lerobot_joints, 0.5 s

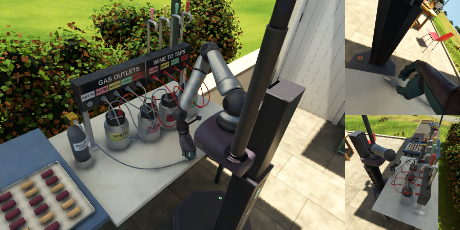R joints 30 77 40 126 118 -39 81, 220 68 50, 6 -8 -99, -94 34 -9, 20, tips 15 29 124, 23 64 126, 7 65 126, -10 40 66, -22 39 60. Torso joints 771. Base. Camera -287 766 993, 53 -57 -62, -70 -71 5
{"j1.pos": 30.1, "j2.pos": 77.0, "j3.pos": 39.6, "j4.pos": 125.7, "j5.pos": 117.6, "j6.pos": -39.1, "j7.pos": 81.5, "grip.pos": 21, "thumb_x.pos": 15.2, "thumb_y.pos": 29.2, "thumb_z.pos": 124.2, "index_x.pos": 23.3, "index_y.pos": 64.1, "index_z.pos": 125.9, "middle_x.pos": 6.6, "middle_y.pos": 64.7, "middle_z.pos": 125.7, "ring_x.pos": -9.9, "ring_y.pos": 40.2, "ring_z.pos": 66.3, "little_x.pos": -21.5, "little_y.pos": 38.8, "little_z.pos": 59.9, "t1.pos": 770.6, "forward.pos": 0.0, "left.pos": 0.0, "turn_left.pos": 0.0}

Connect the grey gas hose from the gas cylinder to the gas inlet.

{"j1.pos": 29.8, "j2.pos": 77.1, "j3.pos": 39.6, "j4.pos": 125.3, "j5.pos": 117.7, "j6.pos": -39.2, "j7.pos": 81.6, "grip.pos": 21, "thumb_x.pos": 15.4, "thumb_y.pos": 29.8, "thumb_z.pos": 124.5, "index_x.pos": 23.3, "index_y.pos": 64.0, "index_z.pos": 125.9, "middle_x.pos": 6.6, "middle_y.pos": 64.7, "middle_z.pos": 125.8, "ring_x.pos": -10.0, "ring_y.pos": 40.2, "ring_z.pos": 65.5, "little_x.pos": -21.3, "little_y.pos": 38.8, "little_z.pos": 60.0, "t1.pos": 770.6, "forward.pos": 0.0, "left.pos": -0.1, "turn_left.pos": 0.0}
